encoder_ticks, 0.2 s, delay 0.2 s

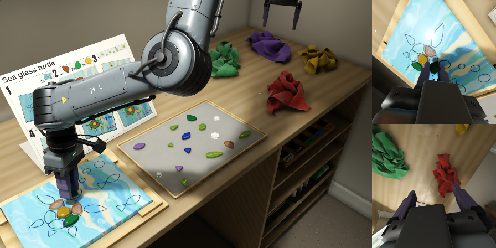R joints -50 -1 4 142 49 -92 17, 130 -320 255, 0 0 -100, -94 -34 0, 94. L joints -16 34 14 75 -51 -58 62, 253 557 69, -8 18 -98, 39 -90 -20, 23. Torso joints 761. Base. Camera -329 829 708, 49 -63 -61, -79 -61 -1
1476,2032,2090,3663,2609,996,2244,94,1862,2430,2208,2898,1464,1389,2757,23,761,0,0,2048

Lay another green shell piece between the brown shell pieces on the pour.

1476,2032,2090,3662,2609,996,2244,94,1865,2431,2210,2892,1466,1388,2758,9,761,0,0,2048
